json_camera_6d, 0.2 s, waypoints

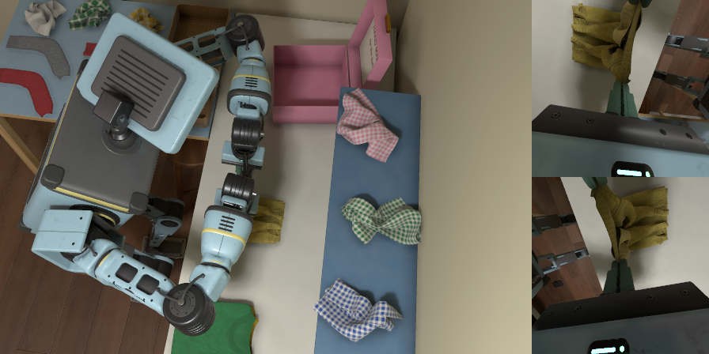R -85 97 1551, -8 33 94, 99 16 3, 2. L -72 -10 1606, -10 51 86, -98 -17 -2, 2. Base. Camera 2399, -1 -44 -90
{"right": {"position": [-0.085, 0.097, 1.551], "rotation": [0.138, -0.932, 0.334, 0.987, 0.159, 0.034], "gripper": 0.002}, "left": {"position": [-0.072, -0.010, 1.606], "rotation": [-0.140, 0.845, -0.516, -0.985, -0.172, -0.015], "gripper": 0.002}, "base": [0.000, 0.000, 0.000]}

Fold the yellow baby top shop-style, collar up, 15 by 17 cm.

{"right": {"position": [-0.068, 0.101, 1.555], "rotation": [0.141, -0.932, 0.334, 0.985, 0.165, 0.044], "gripper": 0.001}, "left": {"position": [-0.055, -0.006, 1.609], "rotation": [-0.138, 0.845, -0.516, -0.984, -0.176, -0.026], "gripper": 0.000}, "base": [0.000, 0.000, 0.000]}
